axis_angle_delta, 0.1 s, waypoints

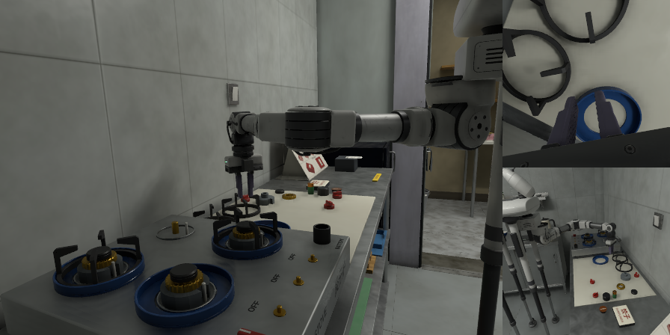R 798 -6 114, 0 0 -100, -68 -73 0, 23. Base. Camera 334 866 372, 44 -88 -18, -90 -44 -5

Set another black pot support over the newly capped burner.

position: 0.5 -1.6 -0.6; rotation: 0.00 -0.12 -0.99 1.4
base: 0.0 0.1 0.0
